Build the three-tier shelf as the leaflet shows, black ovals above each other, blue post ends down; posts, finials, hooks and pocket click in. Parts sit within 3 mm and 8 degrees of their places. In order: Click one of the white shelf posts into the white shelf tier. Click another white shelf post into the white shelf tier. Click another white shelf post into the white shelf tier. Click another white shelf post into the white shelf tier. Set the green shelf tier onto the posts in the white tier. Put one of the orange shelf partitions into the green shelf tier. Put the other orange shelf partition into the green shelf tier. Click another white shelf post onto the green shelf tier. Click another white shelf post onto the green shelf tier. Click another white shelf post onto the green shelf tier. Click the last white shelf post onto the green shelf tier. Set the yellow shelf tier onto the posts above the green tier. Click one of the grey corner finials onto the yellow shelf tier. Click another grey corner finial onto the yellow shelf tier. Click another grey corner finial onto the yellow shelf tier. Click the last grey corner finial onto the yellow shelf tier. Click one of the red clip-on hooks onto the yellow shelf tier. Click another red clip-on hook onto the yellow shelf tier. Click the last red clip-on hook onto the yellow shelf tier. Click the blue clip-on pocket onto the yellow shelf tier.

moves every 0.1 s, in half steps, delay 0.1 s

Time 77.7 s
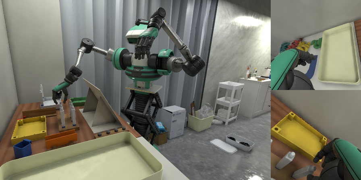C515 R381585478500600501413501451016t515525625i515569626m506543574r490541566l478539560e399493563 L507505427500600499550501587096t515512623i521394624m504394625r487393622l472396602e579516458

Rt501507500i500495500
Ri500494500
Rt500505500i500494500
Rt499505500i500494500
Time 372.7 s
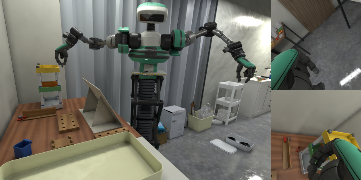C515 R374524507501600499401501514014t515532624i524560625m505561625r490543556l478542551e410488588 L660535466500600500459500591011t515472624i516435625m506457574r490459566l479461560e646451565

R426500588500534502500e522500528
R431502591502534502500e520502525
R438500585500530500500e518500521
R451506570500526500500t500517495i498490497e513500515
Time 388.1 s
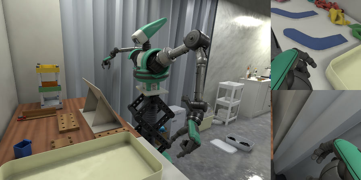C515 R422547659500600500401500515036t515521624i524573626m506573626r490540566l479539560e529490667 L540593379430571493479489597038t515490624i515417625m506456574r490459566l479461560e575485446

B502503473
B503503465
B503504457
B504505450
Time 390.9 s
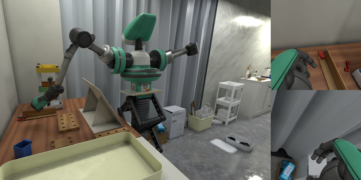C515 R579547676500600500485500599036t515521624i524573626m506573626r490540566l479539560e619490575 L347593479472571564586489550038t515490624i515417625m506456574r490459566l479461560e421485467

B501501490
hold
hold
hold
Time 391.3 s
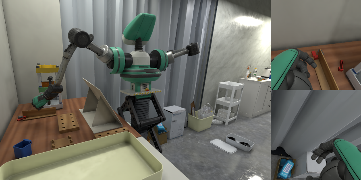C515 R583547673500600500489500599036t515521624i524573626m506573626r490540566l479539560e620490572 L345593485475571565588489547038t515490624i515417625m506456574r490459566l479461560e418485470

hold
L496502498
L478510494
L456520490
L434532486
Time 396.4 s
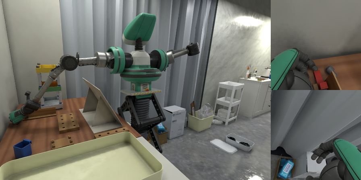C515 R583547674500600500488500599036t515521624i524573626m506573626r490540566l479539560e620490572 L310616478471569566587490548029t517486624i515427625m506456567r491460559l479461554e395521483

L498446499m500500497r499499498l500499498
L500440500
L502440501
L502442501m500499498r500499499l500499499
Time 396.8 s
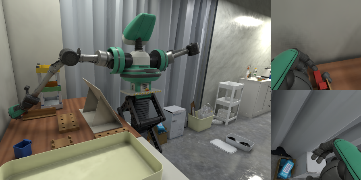C515 R583547674500600500488500599036t515521624i524573626m506573626r490540566l479539560e620490572 L310606478471569566587490548029t515486624i515427625m506456564r490459557l479460552e398512479

L502456501496504498500
L504468502491510496500
L509478504482516491500t501488498r500499499l500499500
L516480503477520489500
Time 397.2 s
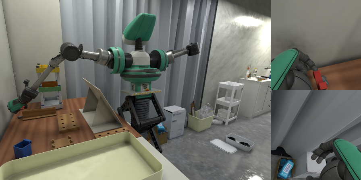C515 R583547674500600500488500599036t515521624i524573626m506573626r490540566l479539560e620490572 L311598479475573564589490545029t515486624i515427625m506455563r490458557l478459551e401504477

L523482507474524490500
L527484504472526489500
L529486505472526489500
L530488503471524490500
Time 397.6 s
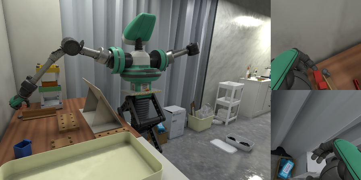C515 R583547674500600500488500599036t515521624i524573626m506573626r490540566l479539560e620490572 L316595479491585552594490532029t516485624i515427625m506455563r490458556l478458551e401497479

L532490502470524492500
L533492501470524494500
L535494497471526495500
L535496497470526497500
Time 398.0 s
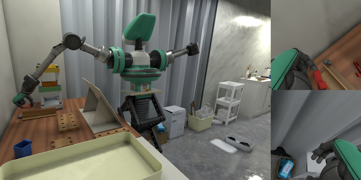C515 R583547674500600500488500599036t515521624i524573626m506573626r490540566l479539560e620490572 L323594479502594533598491518029t516485624i515427625m506455563r490458556l478458551e402489483

L536498495470524499500
L537500492470524499500
L541504489471524499500
L540506486470524501500
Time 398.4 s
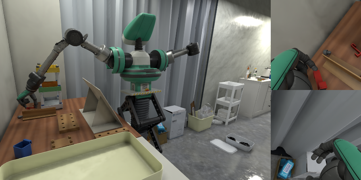C515 R583547674500600500488500599036t515521624i524573626m506573626r490540566l479539560e620490572 L331594477508599512600492503029t516485624i515427625m506455563r490458556l478458551e405483484

L539510483470526503500
L538512481470526503500
L538516476471524506500
L538520472472524507500
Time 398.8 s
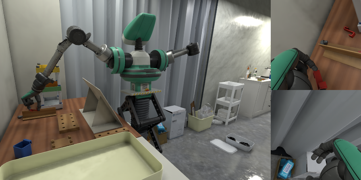C515 R583547674500600500488500599036t515521624i524573626m506573626r490540566l479539560e620490572 L338595473506599492599493489029t516485624i515427625m506455563r490458556l478458551e410481479

L537524469471524508500
L537530465471526508500t501489499r500499500
L534536461472524511500
L531542459474524512500
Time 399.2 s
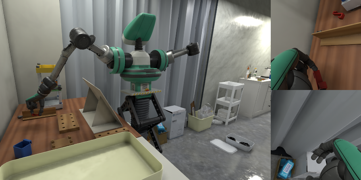C515 R583547674500600500488500599036t515521624i524573626m506573626r490540566l479539560e620490572 L346601465496595469596495471029t516485624i515427625m506455563r490457556l478458551e420486468

L523542467477520511500e539556457
L514538476483514507500e525546472
L506522487491508505500e511526486
hold
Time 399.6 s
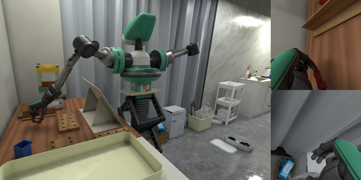C515 R583547673500600500488500599036t515521624i524573626m506573626r490540566l479539560e620490572 L350609458486589458592496461029t516485624i515427625m506455563r490457556l478458551e428497458

hold
hold
hold
L500510500
L500520500502502501500
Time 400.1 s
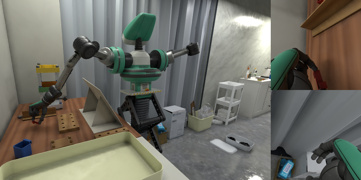C515 R583547674500600500488500599036t515521624i524573626m506573626r490540566l479539560e620490572 L350609458485589457592496460029t516485624i515427625m506455563r490457556l478458551e429498458

L500526500502504501500
L500522500
L500516500
L500512500
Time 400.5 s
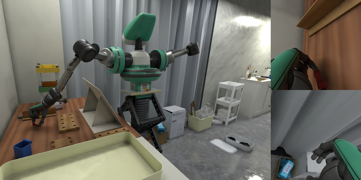C515 R583547674500600500488500599036t515521624i524573626m506573626r490540566l479539560e620490572 L350613458484589458591497458029t516485624i515427625m506455563r490457556l478458551e429503456

L500510500
L500510500
hold
L500504500
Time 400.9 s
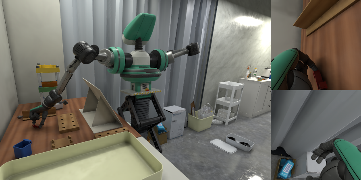C515 R583547674500600500488500599036t515521624i524573626m506573626r490540566l479539560e620490572 L350616458484589458591497458029t516485624i515427625m506455563r490457556l478458551e429505456

L500502500
hold
hold
Lt501494499i501505499
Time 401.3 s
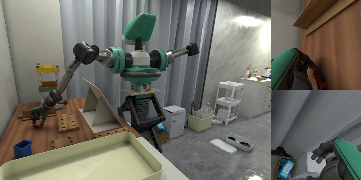C515 R583547674500600500488500599036t515521624i524573626m506573626r490540566l479539560e620490572 L350616458484589458591497458029t516485624i515427625m506455563r490457556l478458551e429505456

Lt500499500i500501500
Lt500501500i500499500
Lt500502500i500498500
Lt500502500i500498500
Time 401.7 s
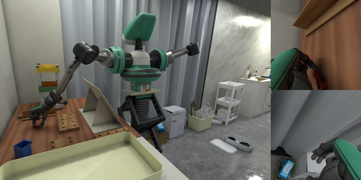C515 R583547674500600500488500599036t515521624i524573626m506573626r490540566l479539560e620490572 L350617458484589458591497458032t516487624i514426625m506455563r490457556l478458551e429505456

Lt500503500i500497500
Lt499506500i500491500m500501504r500502503l501502502
Lt499504500m500501506r500501503l501503503
Lt499501500m500499507r500502507l500502505
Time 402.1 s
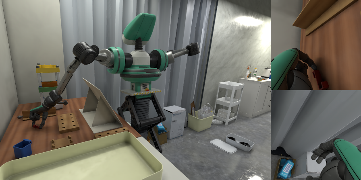C515 R583547674500600500488500599036t515521624i524573626m506573626r490540566l479539560e620490572 L350617458484589458591497458039t516491624i514419625m506456564r490458558l479460552e429505456

Lm500500506
Lm500500506r500500504l500500503
Lr500500502
Lr500500502l501500502
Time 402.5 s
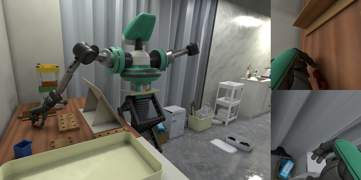C515 R583547674500600500488500599036t515521624i524573626m506573626r490540566l479539560e620490572 L350617458484589458591497458040t515491624i514416625m506456573r490459564l478461557e429505456

Li501500500
Ll500500502
L500496500r500501501
L500480500l500500501
L500462500
L500456500
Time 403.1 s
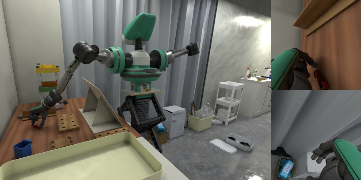C515 R583547674500600500488500599036t515521624i524573626m506573626r490540566l479539560e620490572 L350615458484589458591497458040t515491624i515416625m506456574r490460566l478461559e429504456

L502464501
L500478500
hold
hold
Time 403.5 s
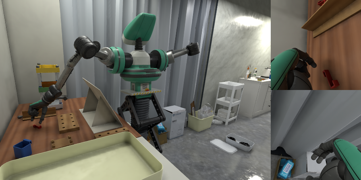C515 R583547674500600500488500599036t515521624i524573626m506573626r490540566l479539560e620490572 L350608458484589458591497458040t515491624i515416625m506456574r490460566l479461559e430498457

hold
hold
B501501499
B506507499
B514516498
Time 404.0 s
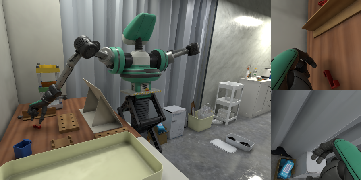C515 R583547674500600500489500599036t515521624i524573626m506573626r490540566l479539560e619490572 L350608458484589458591497458040t515491624i515416625m506456574r490460566l479461559e430497457

B519523498
B516520498
hold
hold
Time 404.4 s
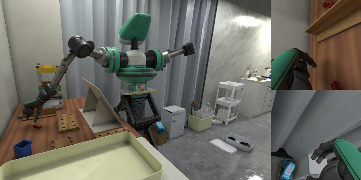C515 R573547675500600500489500599036t515521624i524573626m506573626r490540566l479539560e610490573 L339608461484589458591497458040t515491624i515416625m506456574r490460566l479461559e420498459

hold
hold
hold
hold
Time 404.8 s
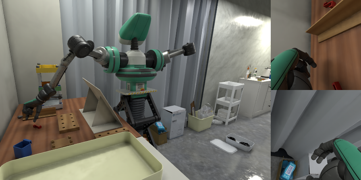C515 R575548674499600500489500599036t515521624i524573626m506573626r490540566l479539560e610490573 L341607460483589458591498458040t515491624i515416625m506456574r490460566l479461559e420497459

hold
L503498499
hold
hold
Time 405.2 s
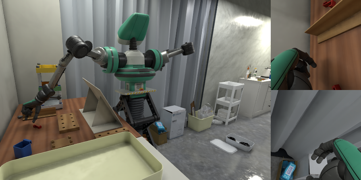C515 R573547675500600500489500599036t515521624i524573626m506573626r490540566l479539560e610490573 L339608461484589458591497458040t515491624i515416625m506456574r490460566l479461559e419498459

L486486511505506498500t500499500i500501500
L468474520511512496500t500493500i500507500
L454458531516518494500t500488500i500512500
L446450539520522492500t500489500i500512500
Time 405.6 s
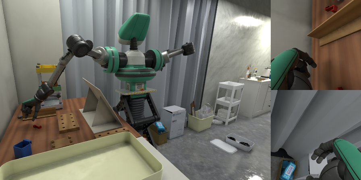C515 R573547675500600500489500599036t515521624i524573626m506573626r490540566l479539560e610490573 L337605463483591462589497454038t515490624i515417625m506456574r490460566l479461559e419496460

L438452546522524491500t500490500i500505500
L434462550523524489500t500498500i500505500
L428476552523524489500t500498500
L426488553521524488500t500499500
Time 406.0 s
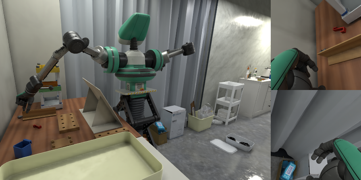C515 R574547675500600500489500599036t515521624i524573626m506573626r490540566l479539560e610490573 L325596472484596478580500440021t515478624i515428625m506456574r490460566l479461559e410492466

L427498556521524488500t501485497i502515497m500500498r500499498l500500498
L432506554519524489500t500498500i500502500m500501500r499500500l501500500
L446512543516520490500i499497500m500500501l500500501
L464516529511514492500r500500501l500500501
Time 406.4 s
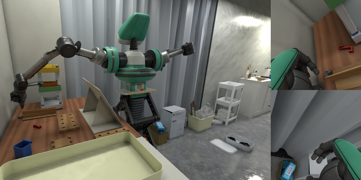C515 R573547675500600500489500599036t515521624i524573626m506573626r490540566l479539560e610490573 L310596484490599495569503427007t516470623i517439624m507456573r490460565l479461558e396500474

L481510513
L494504504
hold
hold
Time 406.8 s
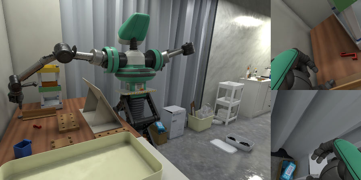C515 R573547675500600500489500599036t515521624i524573626m506573626r490540566l479539560e610490573 L305598488494600500564504423017t515475624i515431625m507456575r490460566l478461559e391507478

L489514495499502502500
L479528492496506503500
L480538495496506503500
L487538496496504503500
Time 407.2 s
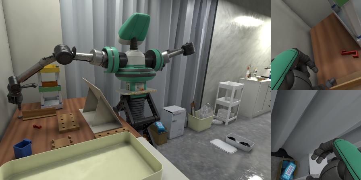C515 R574547675500600500489500599036t515521624i524573626m506573626r490540566l479539560e610490573 L303600487493600499563504422017t515475624i515430625m507456575r490460566l478461559e389510480

L495536497
L498536499
L500536500
L500538500
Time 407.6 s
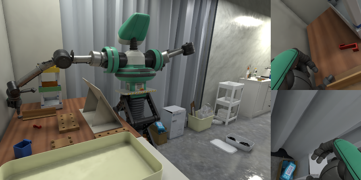C515 R574547675500600500489500599036t515521624i524573626m506573626r490540566l479539560e610490573 L302608486492600498561503421017t515475624i515430625m507456575r490460566l478461559e386517484

L500536500
L501534498
L501522498
hold
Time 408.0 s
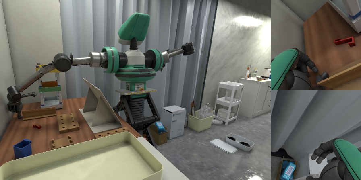C515 R573547675500600500489500599036t515521624i524573626m506573626r490540566l479539560e610490573 L302616486492600498561503421017t515475624i515430625m507456575r490460566l478461559e383522488

hold
hold
hold
Lt500495500i500504500
hold
